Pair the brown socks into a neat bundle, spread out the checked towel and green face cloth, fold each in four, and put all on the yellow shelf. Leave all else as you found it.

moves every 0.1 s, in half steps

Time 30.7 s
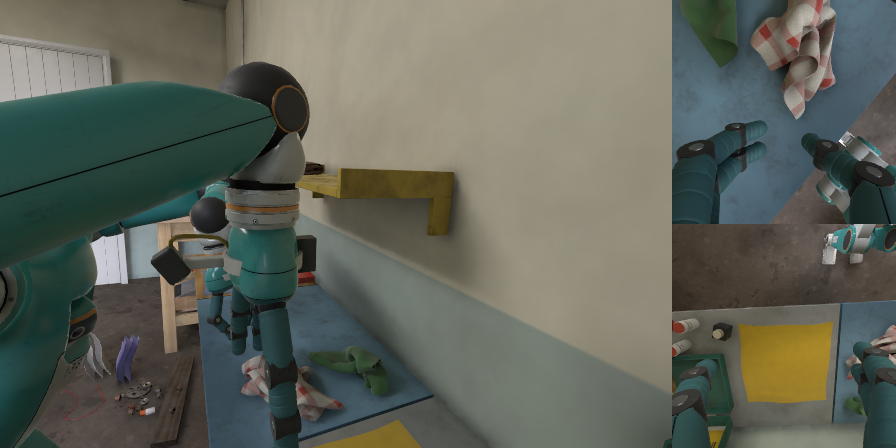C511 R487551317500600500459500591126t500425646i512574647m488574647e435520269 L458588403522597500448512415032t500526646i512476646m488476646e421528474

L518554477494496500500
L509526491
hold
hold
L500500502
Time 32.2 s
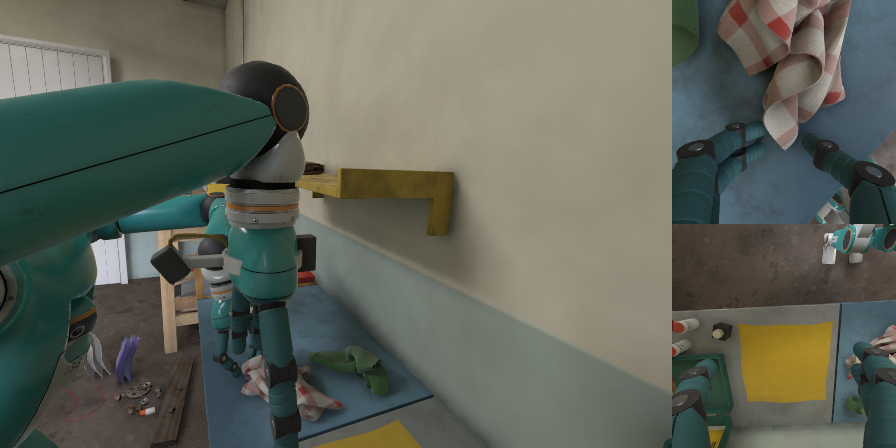C511 R487551317500600500459500591126t500425646i512574647m488574647e435520269 L460604400523597498449510414032t500526646i512476646m488476646e423536471

L500502500
hold
Lt500496500i500504500m500504500
L500502500t500495500
Lt500495500i500504500m500504500
L500502500t500495500i500504500m500504500
Lt500495500i500504500m500504500
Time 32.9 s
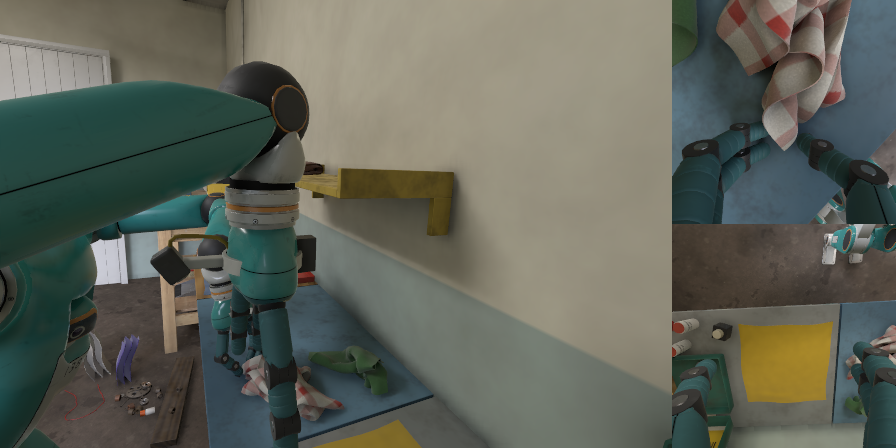C511 R487551316500600500459500591126t500425646i512574647m488574647e435520269 L460604400523597498449510414024t500521645i512480646m488479646e423537471

Lt500495500i500504500m500504500
Lt500495500i500504500m500504500
Lt500495500i500504500m500504500
Lt500495500i500504500m500504500
Lt500495500i500504500m500504500
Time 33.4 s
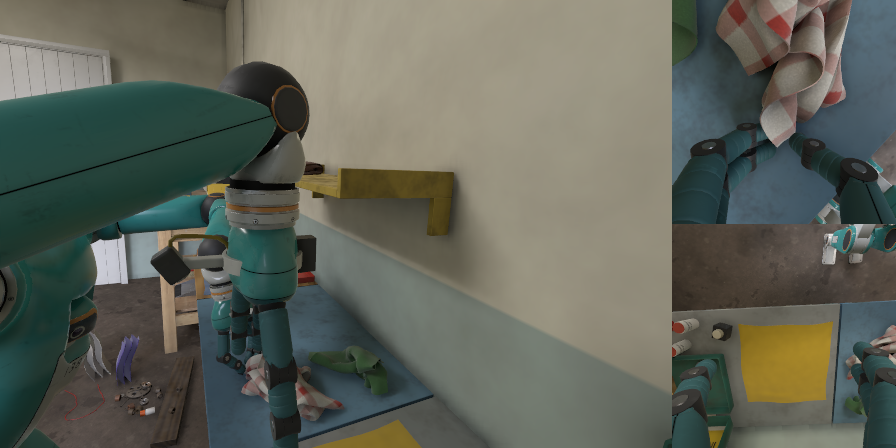C511 R487551317500600500459500591126t500425646i512574647m488574647e435520269 L460604400523597498449510414010t500513645i512486646m488486646e423537471

Lt500495500i500504500m500504500
Lt500495500i500505500m500504500
Lt500495500i500505500m500505500
Lt500495500i500505500m500505500
Lt500495500i500505500m500505500
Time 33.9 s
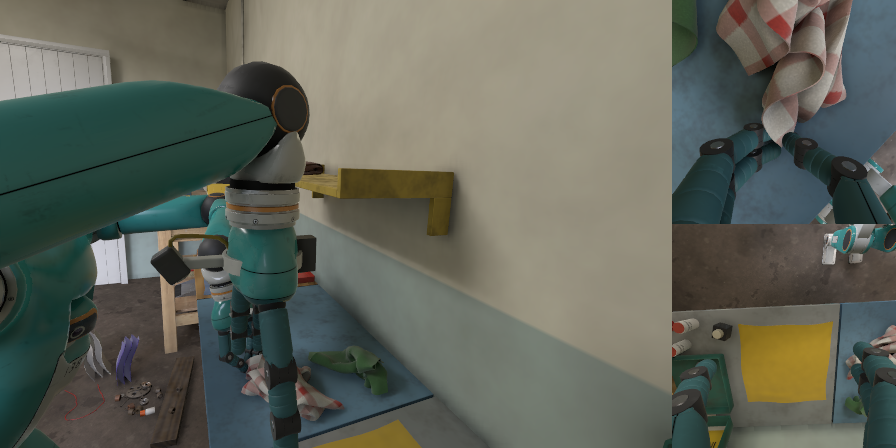C511 R487551317500600500459500591126t500425646i512574647m488574647e435520269 L460604400523597498449510414000t500507646i512491647m488490647e423537471

L500490500t500494500i500506500m500506500
L498478502500500502500t500498499i500507499m500507499
L487456509506506506500i500509498m500508499
L475440516511512511500t500495498i500505498m500502499
L469444520513514513500t500489496i500507497m500504498
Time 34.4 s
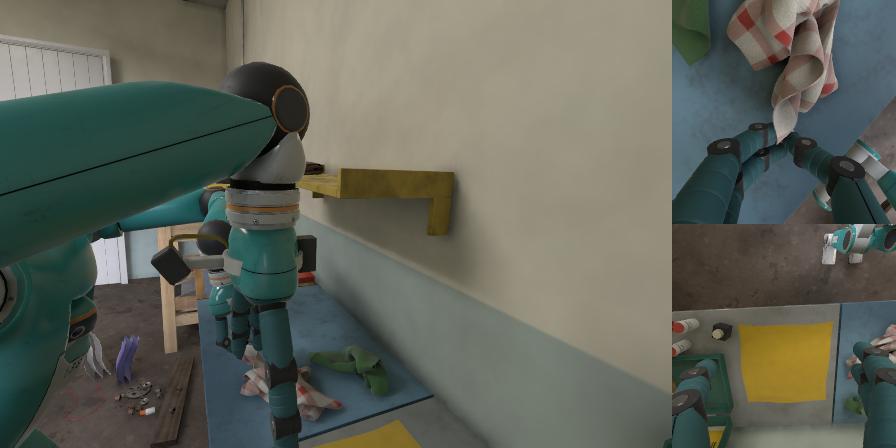C511 R487551317500600500459500591126t500425646i512574647m488574647e435520269 L457595402519598501445511417000t500507647i512494648m488497647e423531472

L469458520511514513500t500484493i500510495m500507496
L479478513507510509500t500482491i500513493m500509495
hold
hold
Lt500485492i500514494
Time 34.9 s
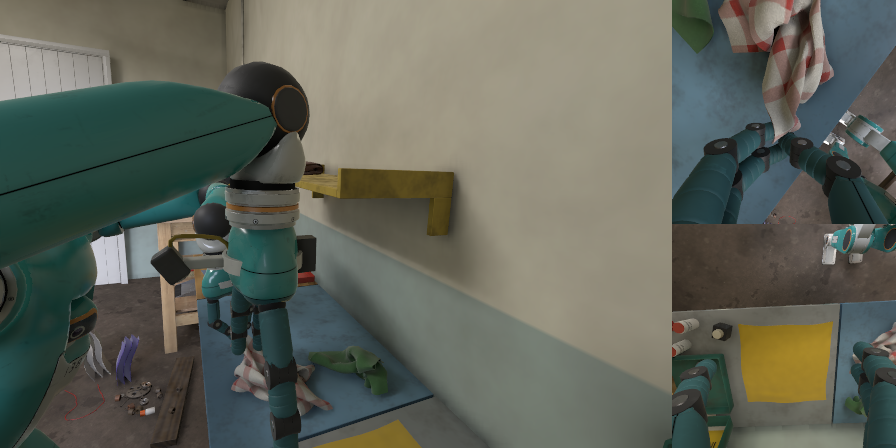C511 R487551317500600500459500591126t500425646i512574647m488574647e435520269 L453590405513599506439512422000t500503646i512492648m488497646e422527472

hold
hold
hold
hold
hold
hold
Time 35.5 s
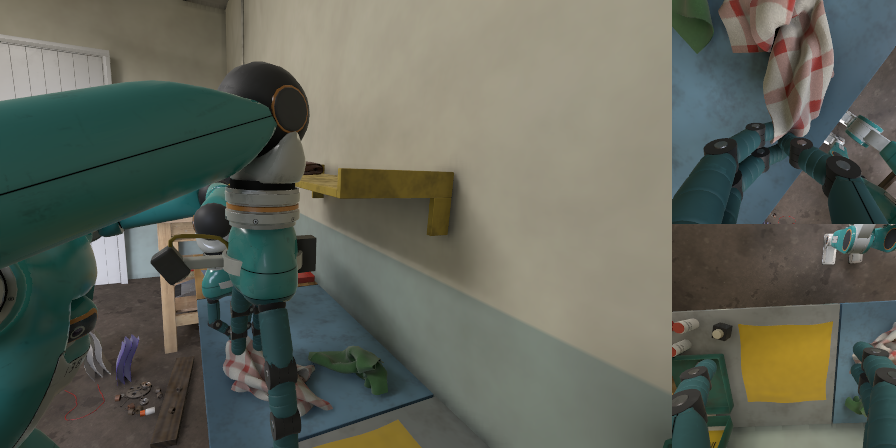C511 R487551317500600500459500591126t500425646i512574647m488574647e435520269 L453590405513599506439512422000t500503646i512492648m488497646e422527472

hold
hold
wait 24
R490518501500502500500t500505500i500495500m500495500
R478540505500506500500t500512500i500488500m500488500
R463568508500510500500e474516476 L500498500
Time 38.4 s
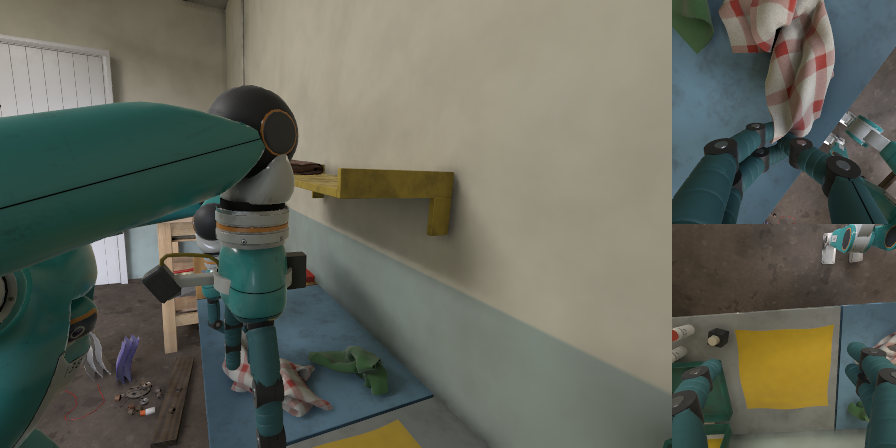C511 R484557317500600500462500592115t500433646i512565647m488565647e433520267 L453590405513599506439512422000t500502645i512492648m488497646e422527472

R455582511500510500500t500510499i500490499m500490499e470524472
R459572509500508500500t500507500i500489500m500489500e475520478
R472552506500506500500t500506500i500489500m500489500
R486526503502504500500t500505500i500488500m500488500
Rt500506500i500489500m500489500
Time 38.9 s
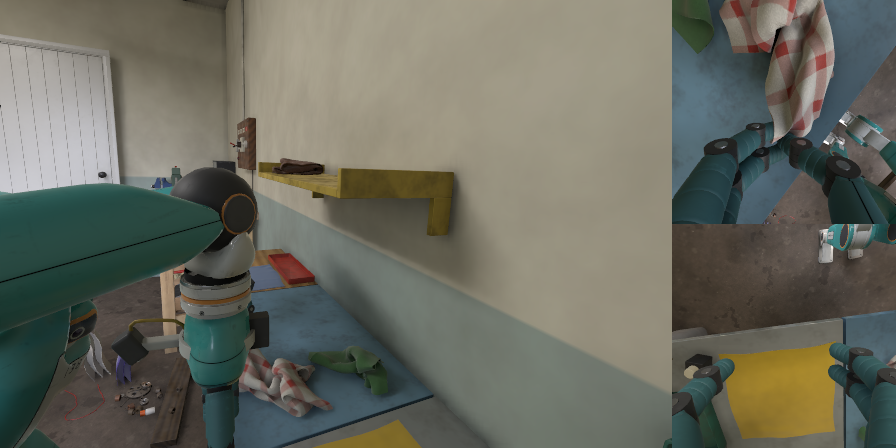C511 R476571319500600500467500594089t500444646i512549647m488549647e428524263 L453589405513599506439512422000t500502645i512492648m488497646e422528472

R500500500t500507500i500489500m500489500
Rt500508500i500488500m500488500
Rt500509500i500488500m500488500
R500500502t500509500i500488500m500488500
R498502506504498502500t500509500i500489500m500489500
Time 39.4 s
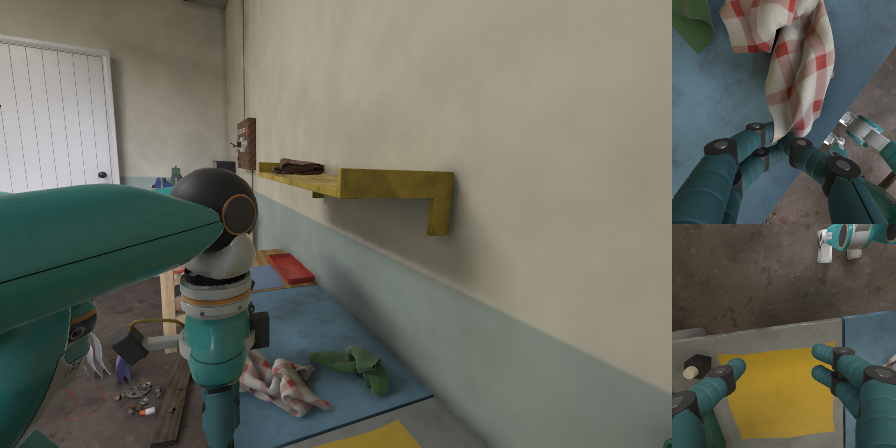C511 R476571319500600501467499594060t500456646i512533647m488533647e428524263 L453589405513599506439512422000t500502645i512492648m488497646e422528472

R495506514508496503500t500509500i500495500m500495500
R495508522514492503500t500511500i500496500m500496500
R492508532520490503500t500512500
R489508539524488504500t500503499i500496499m500496499
R485508547530486504500t500511497i500489497m500489497e494512494
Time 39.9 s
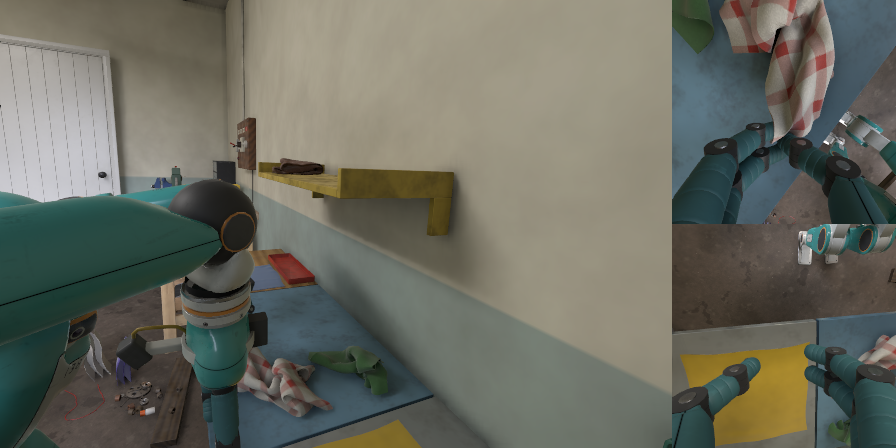C511 R474573327496599517459483590041t500468645i512526646m488526646e427525262 L453589405513599506439512422000t500502645i512492648m488497646e422528472

R482506555536486504500t500503499i500498499m500498499e495520492
R484502561542486505500t500512498i500494499m500494499e495522492
R483496567546486503500t500499501i500505501m500505501e493520491
R485490573550488501500i500505501m500505501e491522489
R487480575554492502500e495528492 L500500500
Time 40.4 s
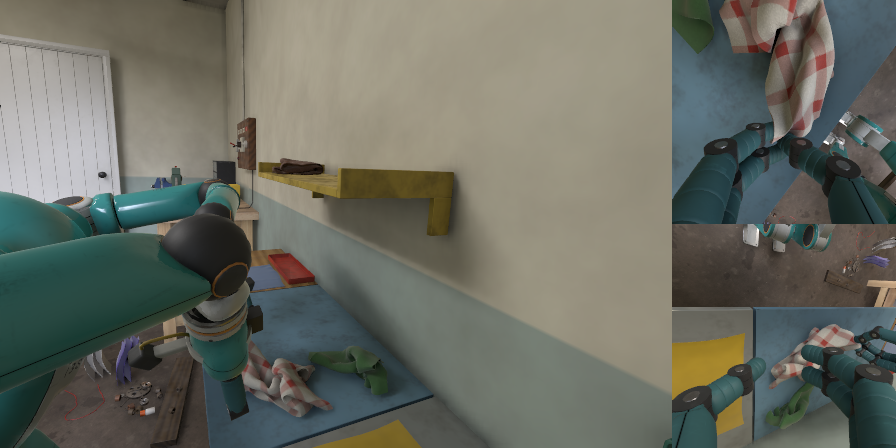C511 R469572346489584554450449570035t500473645i512525646m488525646e425530260 L453589405513599506439512422000t500502645i512492648m488497646e422527472

R491472578560494500500t500498501
R499462576564498498500
R507454571564506498500e496536494
R517446567564512498500e500546494
R530444558564518498500e502546496
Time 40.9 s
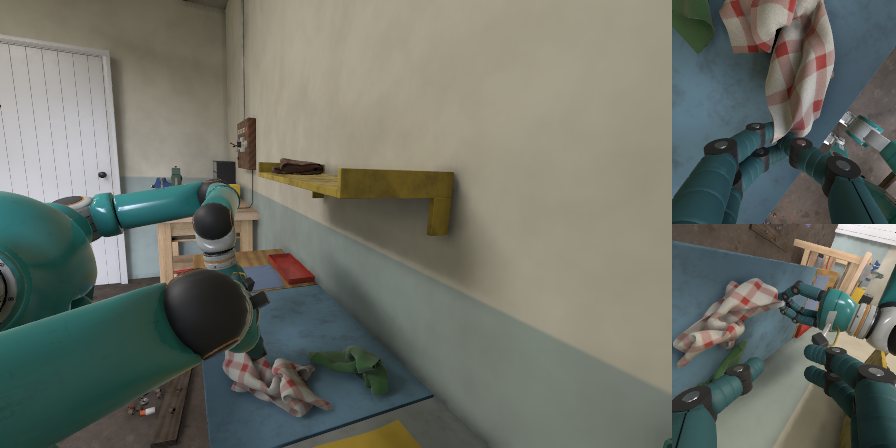C511 R471559367493541591451419533038t500472646i512527646m488527646e425539258 L453589405513599506439512422000t500502645i512492648m488497646e422527472

R543446545562526500500e502546498
R556456534556534504500e504546498
R564468524550540507500e508548505
R573486515541544513500e510554507
R578510507531546518500e513552509
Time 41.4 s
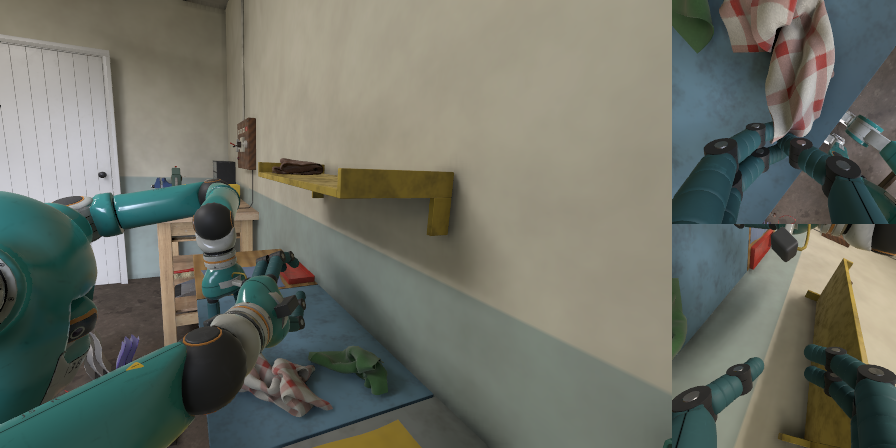C511 R489549374526498597464407507038t500472646i512527646m488527646e427551258 L453589405513599506439512422000t500502645i512492648m488497646e422527472

R576536507520546523500e519554515
R570570509508544531500
R553588518496540536500e527548522
R535598522483532539500e532530524
R518588525473524540500e540502525
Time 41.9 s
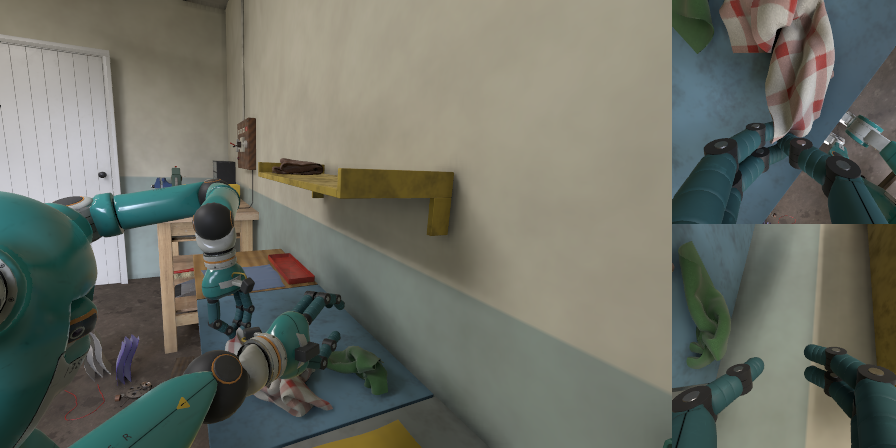C511 R504570377557513581497402517038t500472646i512527646m488527646e433563264 L453590405513599506439512422000t500502645i512492648m488497646e422527472

R505570518465518540500e545474523
R491564507459514539500e545456523
R482558497454510535500e541452521
R481542487452504529500e537450523
R479528481452500523500e531446518
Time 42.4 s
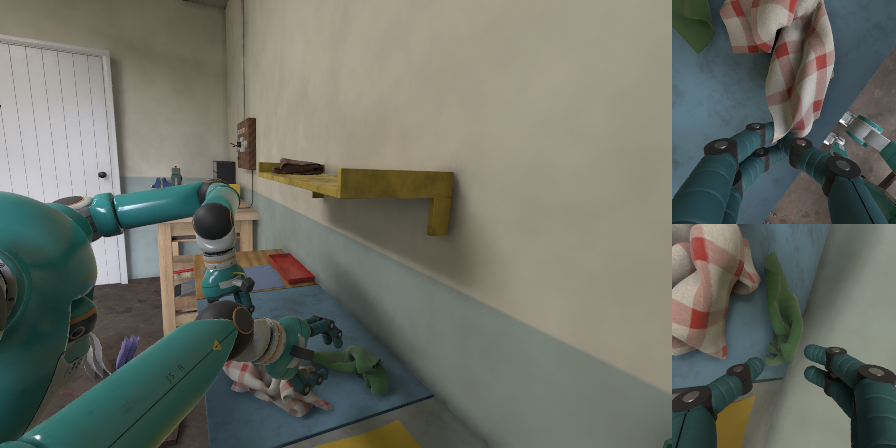C511 R501586377553559561528420552038t500472646i512527646m488527646e444554270 L453589405513599506439512422000t500502645i512492648m488497646e422527472

R478516472454496521500e525444518
R472510466456494521500e519446515
R467504462458492521500e513450513 Le502502500
R463498457460492521500e509454513
R461492455462490522500e504456506
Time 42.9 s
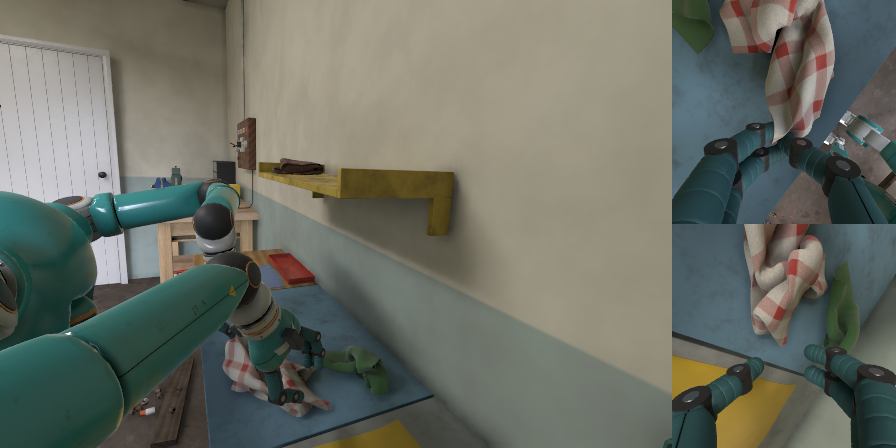C511 R492588366536586535536452580038t500472646i512527646m488527646e449540274 L453590405513599506439512422000t500502645i512492648m488497646e422527472

R459488455466490522500e500460504
R457484455471490520500e498466506
R457482455473490520500e496474502
R459482457475490520500e496476502
R461480461479490521500e494476502
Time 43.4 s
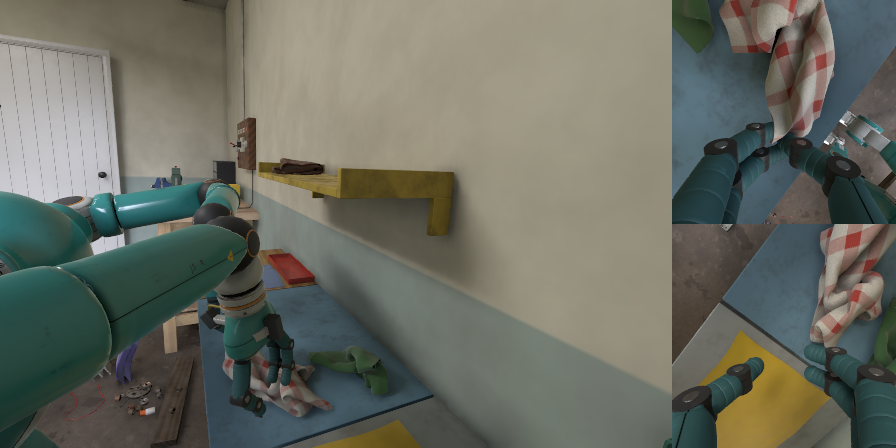C511 R480584354517598514534481592038t500472646i512527646m488527646e448531275 L453590405513599506439512422000t500502645i512492648m488497646e422527472

R462478465481492519500e494478500
R466480468485492515500
R470480472487492513500
R473484478489494513500
R481486483491494511500
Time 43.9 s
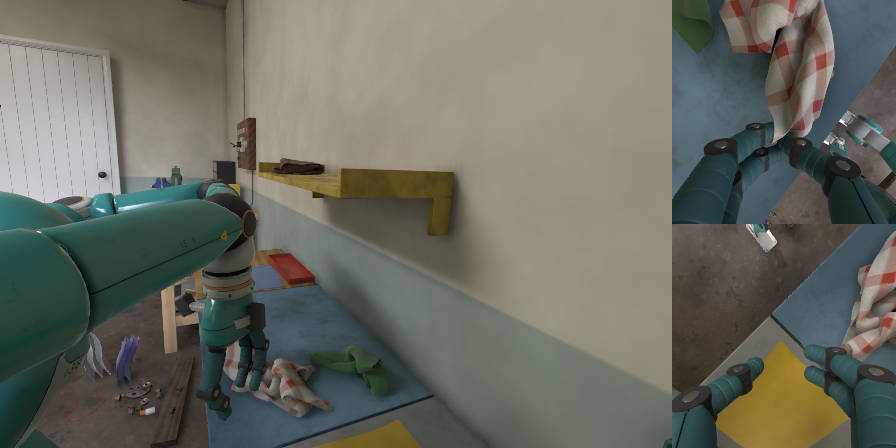C511 R471578346503600502529497596038t500472646i512527646m488527646e445526274 L453590405513599506439512422000t500502645i512492648m488497646e422528472

R485490487493496508500
R491494491
R494498498500498502500
hold
hold
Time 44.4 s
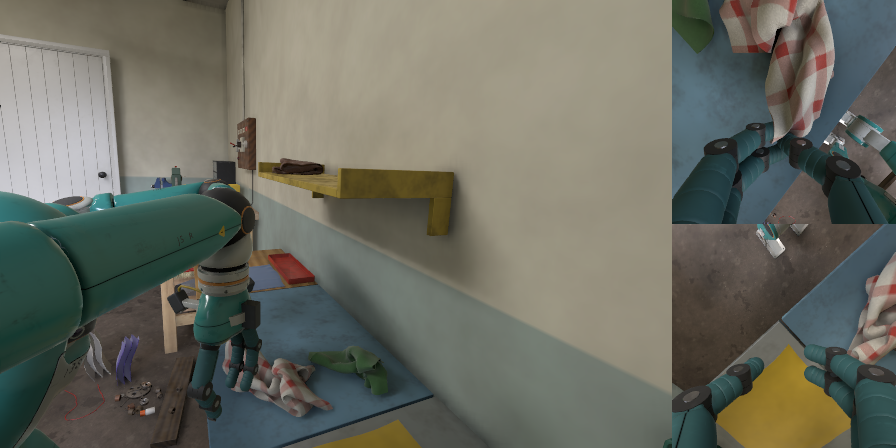C511 R469577344500600500527500596038t500472646i512527646m488527646e445525274 L453590405513599506439512422000t500502645i512492648m488497646e422528472

R513504517500508500500
R528508538500516498500e552544532
R546514563500524498500
R559518582500532498500
R564522593500536498500
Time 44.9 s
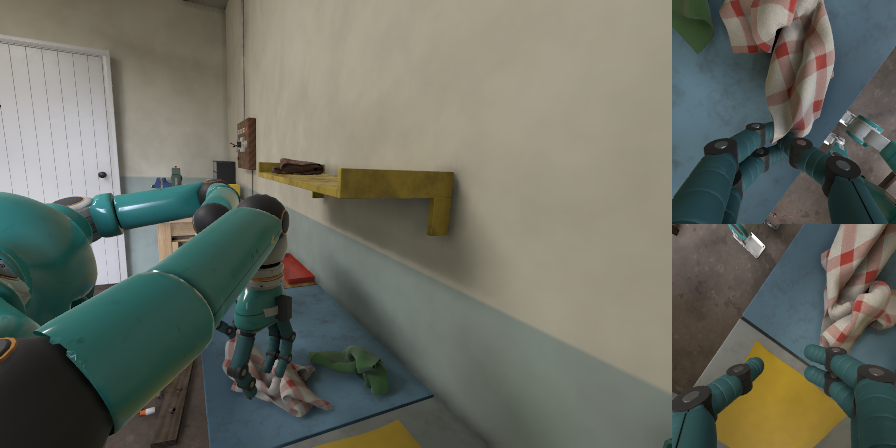C511 R480581359501600501546499589038t500472646i512527646m488527646e460538286 L453590405513599506439512422000t500502645i512492648m488497646e422528472

R562522592502538496500
R548524593502540494500e548520587
R532528590502544494500e537508581
R512530589502550496500e531516580
R494536590504556500500
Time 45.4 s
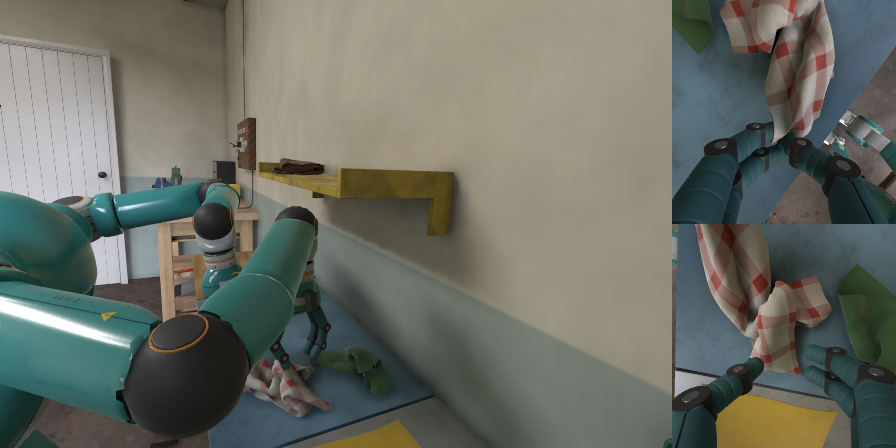C511 R489588384503600501579497562038t500472646i512527646m488527646e473546310 L453590405513599506439512422000t500502645i512492648m488497646e422527472

R486538589502558500500
R486534581502554500500
R488528565502544502500
R491518545502530502500
R494508524500516500500
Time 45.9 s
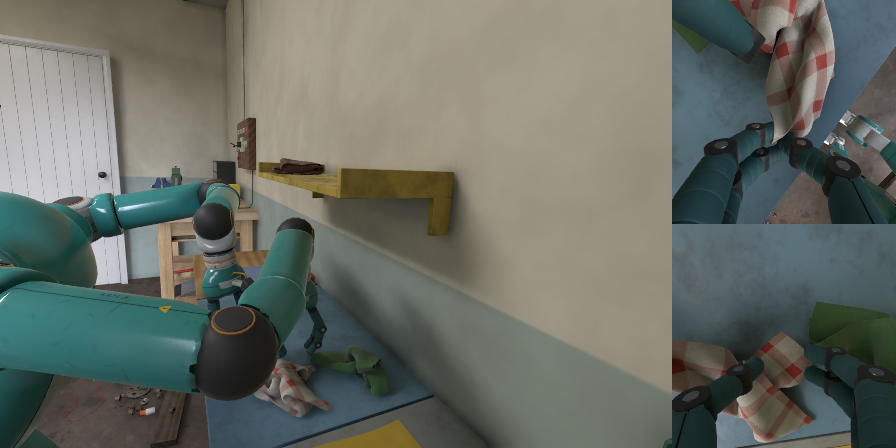C511 R486595402502600501596498527038t500472646i512527646m488527646e477552328 L453590405513599506439512422000t500502645i512492648m488497646e422528472

hold
hold
hold
R502514494
R503528488500502500500
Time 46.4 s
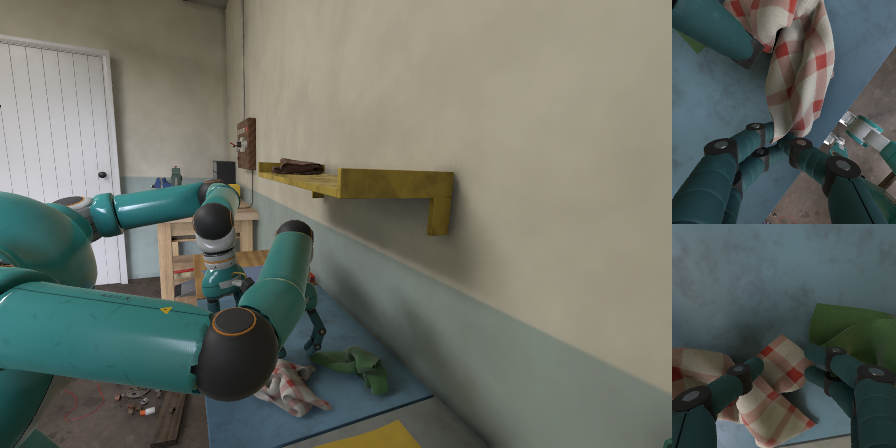C511 R486597401502600500597498526038t500472646i512527646m488527646e477553329 L453590405513599506439512422000t500502645i512492648m488497646e422528472

R503542484500504502500
R503546484500504502500
R503536488
R502520496500502500500
R502518498m500500501
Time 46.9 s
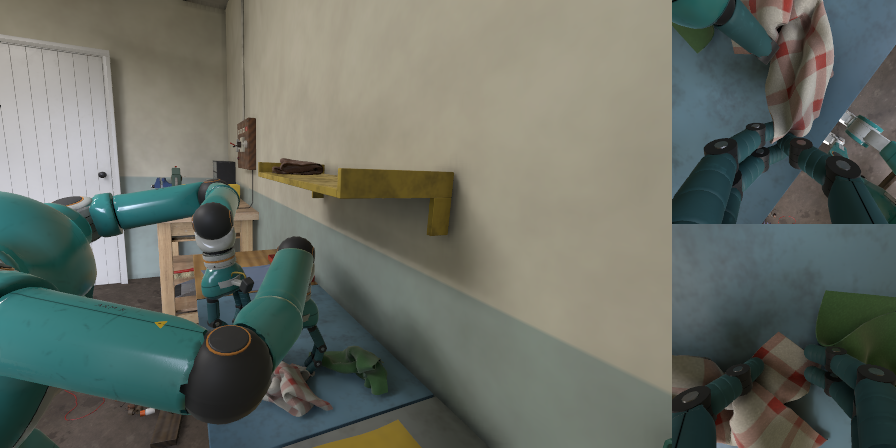C511 R486604399501600500597499523038t500472645i512527646m488527646e476557326 L453589405513599506439512422000t500502645i512492648m488497646e422528472

hold
hold
R500512498t500504500i500496500m500496501
R500508498
Rt500504500
Rt500504500i500496500m500496500
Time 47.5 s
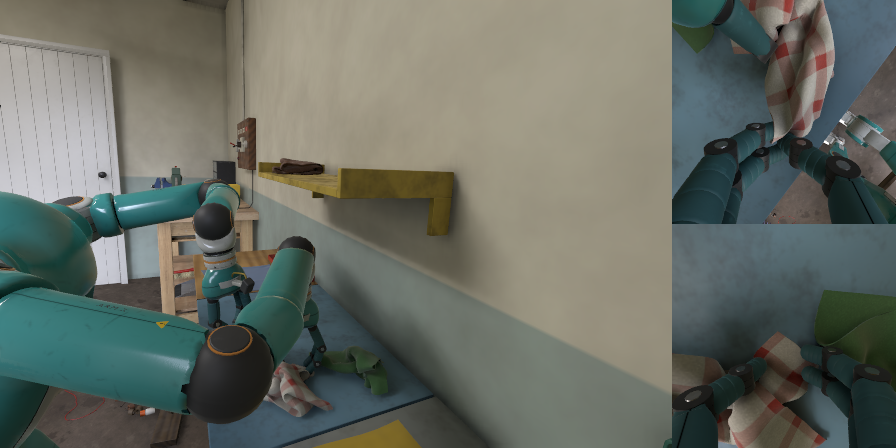C511 R486604399502600500597498523032t500475645i512524646m488524646e476557326 L453590405513599506439512422000t500502645i512492648m488497646e422528472

Rt500504500i500496500m500496500
Rt500504500i500496500m500496500
R500508498t500504500i500496500m500496500
Rt500504500i500496500m500496500
Ri500496500
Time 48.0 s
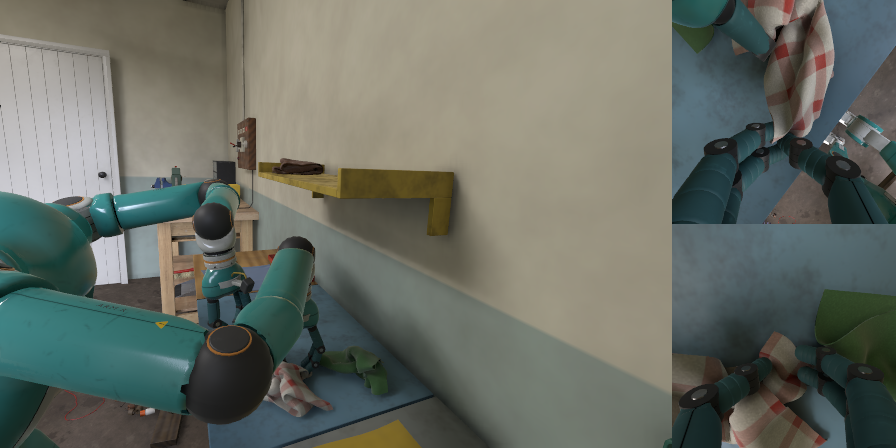C511 R486604398502600500597498523021t500480645i512518646m488520646e476557326 L453590405513599506439512422000t500502645i512492648m488497646e422528472

Rt500504501i500496501m500496501
Ri500496501m500502501
Rt500504500i500495500
Rt500505500i500494500
Rt500505500i500494499
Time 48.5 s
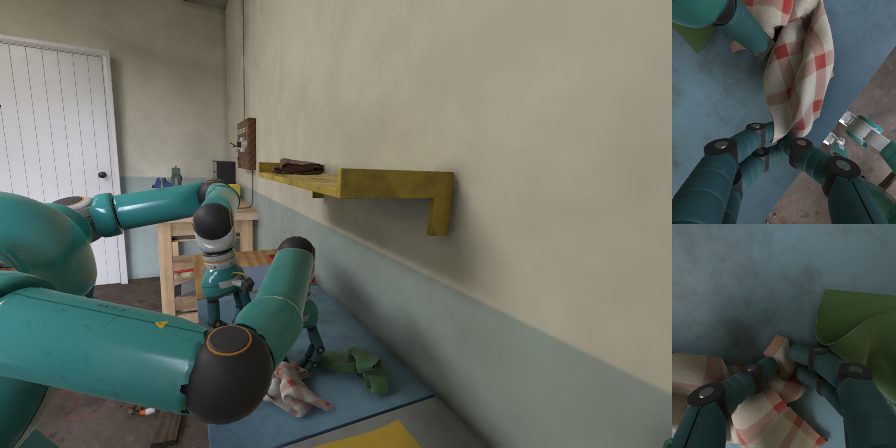C511 R486604398501600500597499523013t500486645i512512647m488519646e476557326 L453590405513599506439512422000t500502645i512492648m488497646e422528472

Ri500494500
Rt500504501i500494500
R500498498t500504500i500495500
R500488498t500505500i500494499
R502470500t500506499i500494499
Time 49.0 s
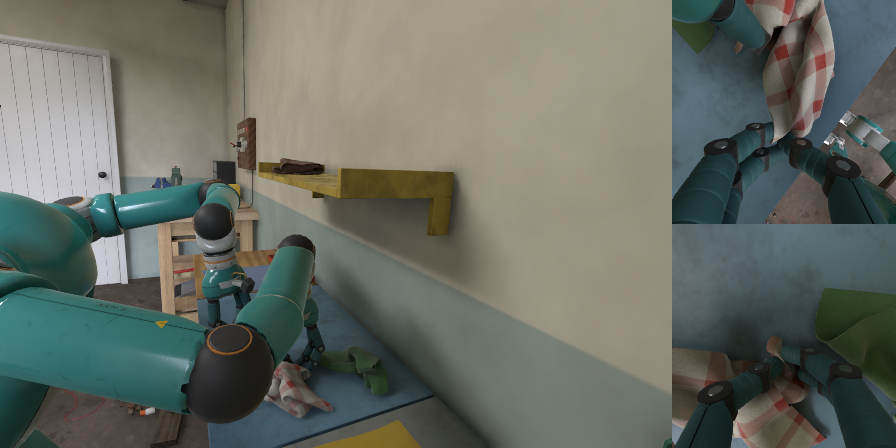C511 R486602398501600500597499523005t500491646i512506647m488521647e476556325 L453590405513599506439512422000t500502645i512492648m488497646e422528472

R500458502t500505500e504472502
R500460502t500506500i500494499
R500474500t500503498i500495498m500498499
R500488500t500509496i500490496m500493499
R500496500t500514493i500486494m500489497
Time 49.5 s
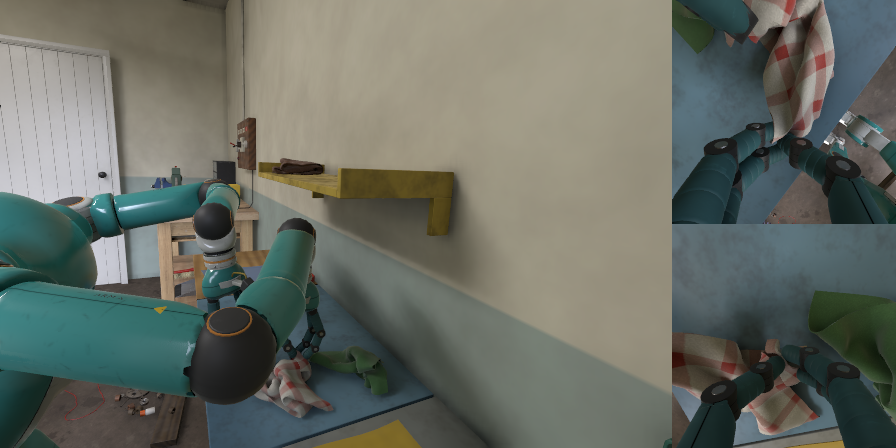C511 R486595398501600500597499523002t500493646i512506648m488518646e476552326 L453590405513599506439512422000t500502645i512492648m488497646e422528472

Rt500515492i500485493m500489497
hold
hold
R492484503500488496500t500512494 L491488515502508500500
R483466507500474494500e502470500 L481474537504520498500
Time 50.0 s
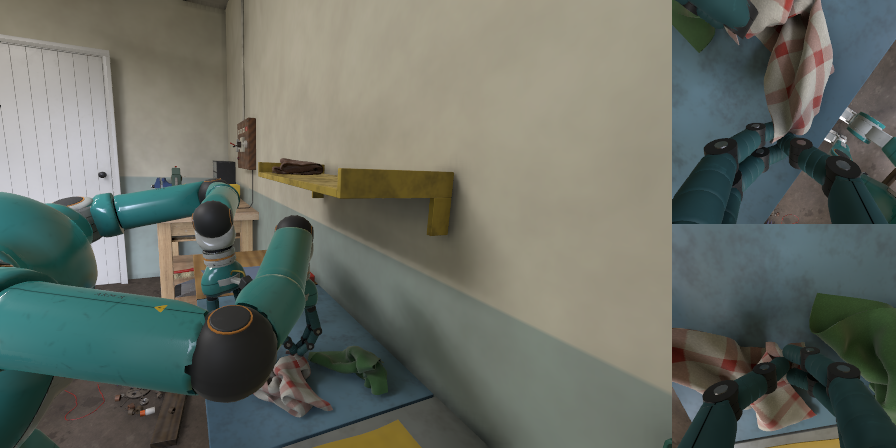C511 R485593399503600501596497529000t500497644i512507649m488509644e476551326 L452588407513599506436513424000t500502645i512492648m488497646e421527473

R471442510501458490500e502448502 L470454562506534496500
R461424513501444486500e500432502 L460442582510544499500
R457418515501438484500e498428506 L456436587512546499500
R457420515499436484500e495428508 L454438587512546499500
R457430517493432487500 L458442583510538499500
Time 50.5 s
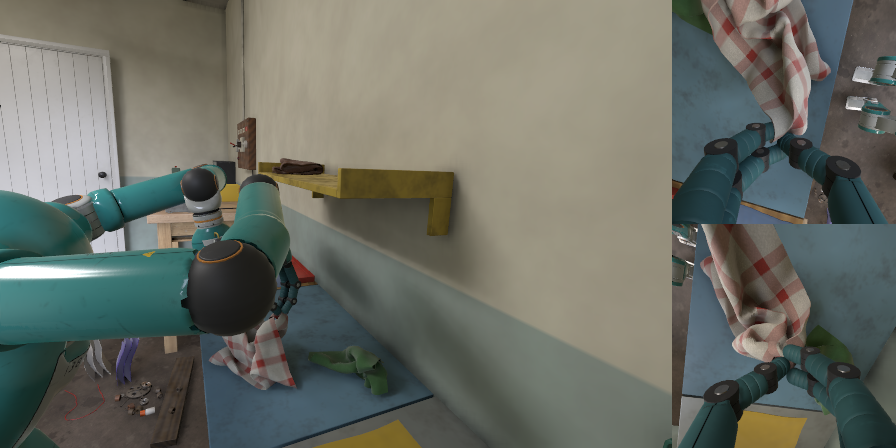C511 R475573403515599506567486573000t500497644i512507649m488510644e476534327 L441572429519598508412520457000t500502645i512492648m488497646e407518492

R457440519489426489500 L463446578508530499500
R457448519487422489500e488436525 L467450574506524498500
R459452519485424489500e485424521 L469454572506520498500e429484545
R459452517483424489500e484440527 L469454570508516499500e427482543
R459454519483422489500e486454531 L469452570508516499500e427486539
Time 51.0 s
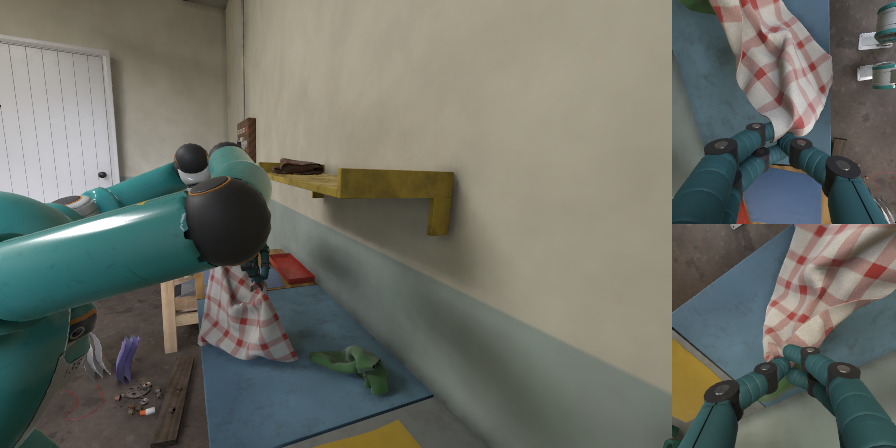C511 R464559408522597505500495600000t500498644i512507649m488510644e473518335 L432559449523597511406525476000t500502645i512492648m488497646e387514507

R459456519483422489500e482452527 L469456570506518498500e423494537
R458454521485422489500e482454525 L469454570506518498500
R457454519485422489500e478452523 L467454570508518499500
R459454519483422489500e478454523 L469454570508518499500
R461456519483422489500e482466525 L469456570506516498500
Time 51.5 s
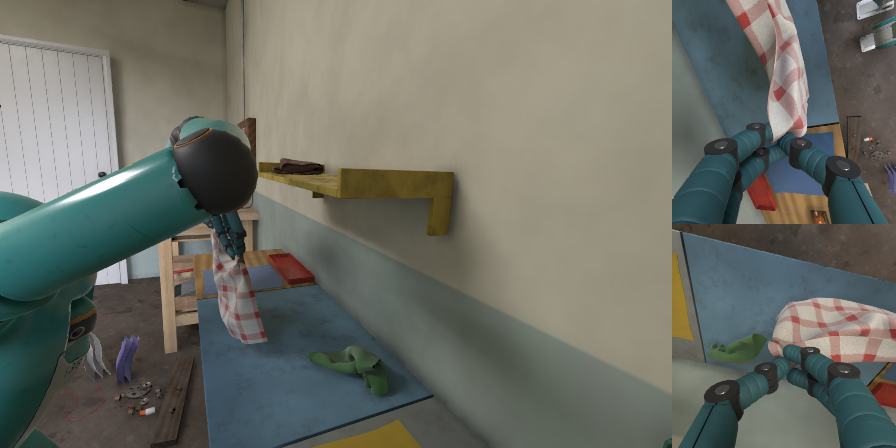C511 R453546413528596509434512574000t500498644i512507649m488510644e468506341 L424546467526596512404527494000t500502645i512492648m488497646e366513515

R463458518485426491500 L471458566506516498500
R469466514488442493500 L476466553506514498500
R479478509492462493500i500483492e487482511 L484476533504510500500
R490488505494480496500e490482501 L493488518
hold
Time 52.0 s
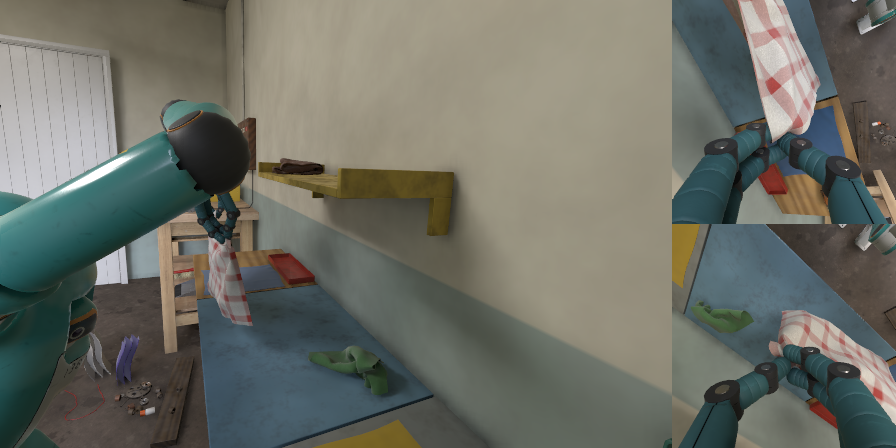C511 R446540416529595512411522541000t500498644i512507649m488510644e465501346 L419540478528595512404528504000t500502645i512492648m488497646e353514518

hold
hold
hold
hold
hold
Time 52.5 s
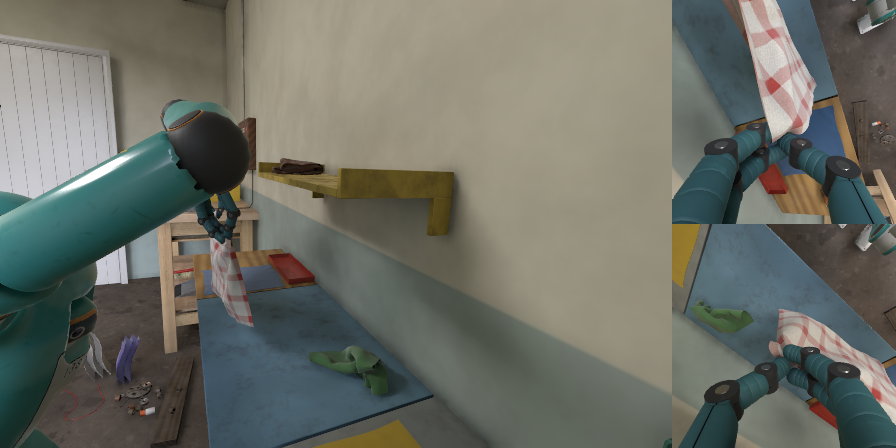C511 R447540416529595512412522541000t500498644i512507649m488510644e465501346 L419540478528595513404528504000t500502645i512492648m488497646e353514518

R518502507505498490500 L517502509505498488500
R537506517510498477500 L537506519510498477500
R560510526517500461500 L560510530515496461500
R580514535523500449500 L579514541520494447500
R591516540524498445500 L589516546520494443500
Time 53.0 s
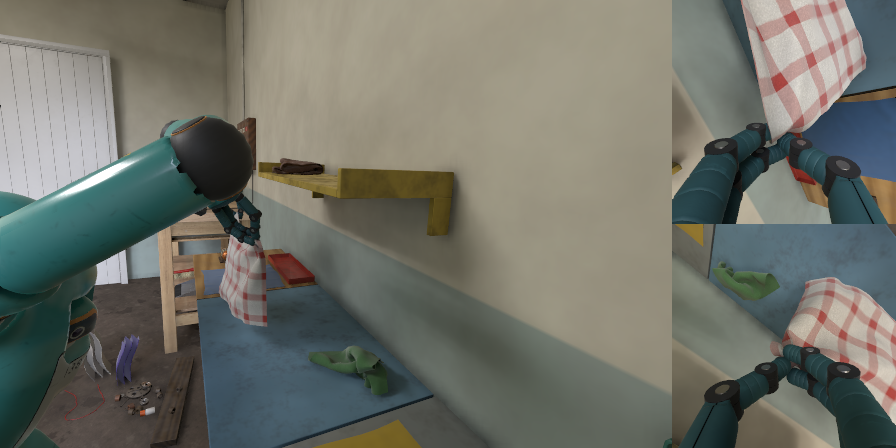C511 R462542423556579524421542545000t500498644i512507649m488510644e466502345 L434542485556579525417556506000t500502645i512492648m488497646e350517519

R597516543524498447500e512522495 L595516547520496445500
R603516545519498457500e514526497 L603516547515496455500e510522507
R607518547514498467500e516534503 L609518549510496465500e532522506
R611522550510498475500e516536507 L615520552506496472500
R607526549507498480500 L611526550501496478500
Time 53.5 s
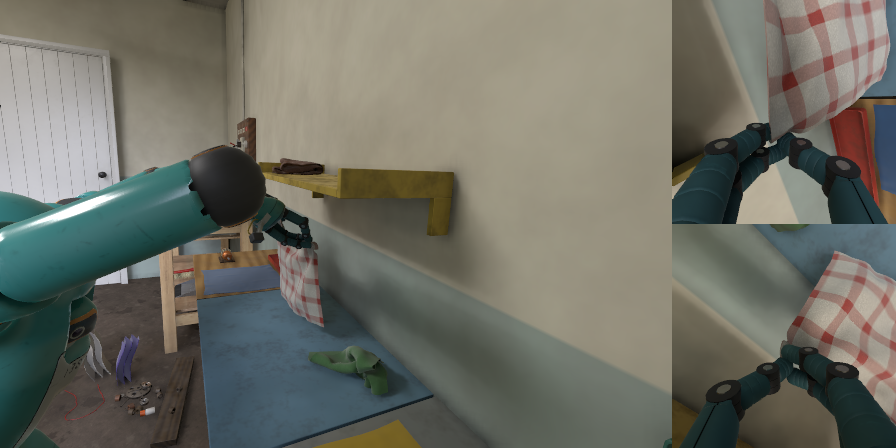C511 R491546436578553534438559551000t500500643i512506649m488510644e470510345 L463546499577554535440580510000t500502645i512492648m488497646e356523520

R584542538503498492500 L587544540495494490500
R551560521496498506500 L554560526490494501500
R506572502489498519500 L514572505485496517500
R469576486486498531500 L477576488480496529500
R444574474483500537500 L449574477480498535500
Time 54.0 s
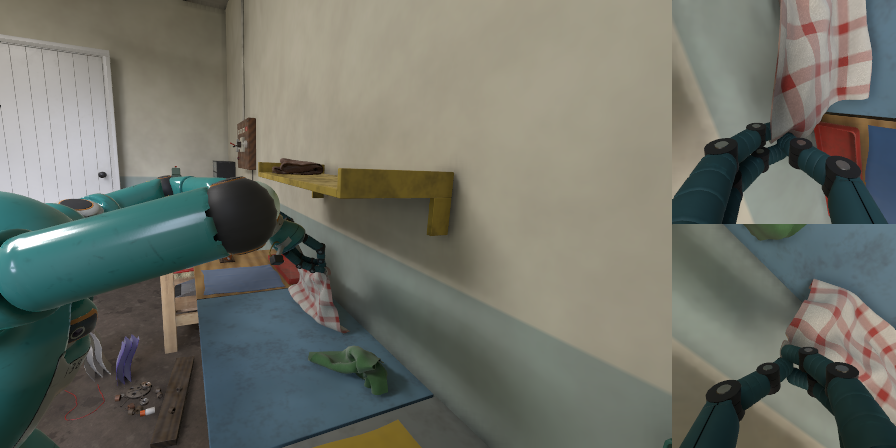C511 R495564437568566530429553546000t500500643i512505648m488510644e473519348 L469564501568567530430572497000t500502645i512492648m488497646e365529520

R434568469483500539500e504512496 L436570472483500537500
R428566469483500537500e504512496 L430566469485500537500
R426566467486500533500e504514498 L430564469486500535500
R426564467486500531500 L430564469486500533500
R426562465486502531500 L430564469486500531500
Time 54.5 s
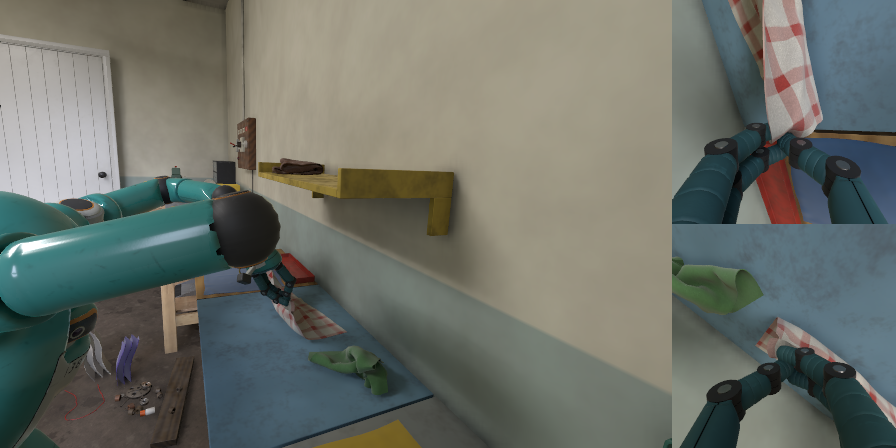C511 R475582428544588519415534540000t500501643i512501647m488510644e474523347 L449582493543588520412545489000t500502645i512492648m488497646e362530521

R426564467486500531500i500489495 L428564469486500531500
R426562467486500531500 L430562469486500529500e490502501
R428560467486500529500 L432560469486500529500
R432556469488500527500 L438554472488500527500
R443548476488500525500 L447546476488500525500
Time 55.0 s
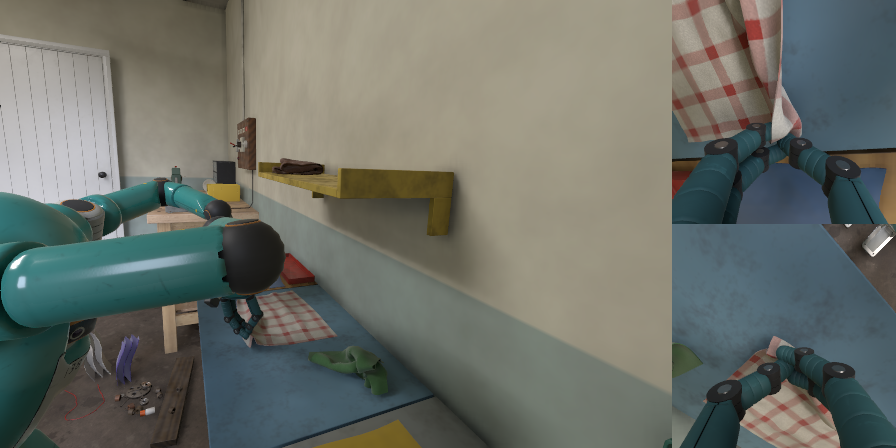C511 R457597420522597509409517537000t500501643i512501647m488510644e475532348 L432597485521597509404522486000t500502645i512492648m488497646e359532522

R455538481491500521500e502520504 L459538481491500521500
R469526486493500516500 L473528488493500516500
R479518489495500512500 L483518491495500512500
L490508495
R498502500
